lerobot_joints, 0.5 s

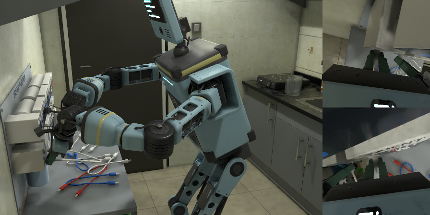R joints 111 -8 -94 52 73 -56 71, 658 134 979, 48 30 -82, 0 -94 -34, 14. L joints 94 42 -66 83 74 -67 42, 661 232 986, 44 -31 -84, 0 -94 35, 14. Torso joints 446. Base. Camera 529 1377 1532, -23 -92 -31, -97 25 -1
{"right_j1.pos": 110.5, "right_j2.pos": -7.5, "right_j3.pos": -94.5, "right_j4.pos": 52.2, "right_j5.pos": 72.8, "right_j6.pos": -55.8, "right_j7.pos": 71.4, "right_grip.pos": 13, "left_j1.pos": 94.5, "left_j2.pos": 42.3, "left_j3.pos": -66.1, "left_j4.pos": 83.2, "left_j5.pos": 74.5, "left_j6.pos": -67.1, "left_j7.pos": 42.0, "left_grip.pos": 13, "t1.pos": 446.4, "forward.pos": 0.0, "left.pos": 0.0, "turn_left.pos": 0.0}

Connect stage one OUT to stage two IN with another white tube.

{"right_j1.pos": 110.5, "right_j2.pos": -7.6, "right_j3.pos": -94.4, "right_j4.pos": 52.1, "right_j5.pos": 72.9, "right_j6.pos": -55.8, "right_j7.pos": 71.3, "right_grip.pos": 24, "left_j1.pos": 94.4, "left_j2.pos": 42.6, "left_j3.pos": -66.1, "left_j4.pos": 83.7, "left_j5.pos": 74.5, "left_j6.pos": -67.2, "left_j7.pos": 42.2, "left_grip.pos": 23, "t1.pos": 446.4, "forward.pos": 0.0, "left.pos": 0.0, "turn_left.pos": 0.0}
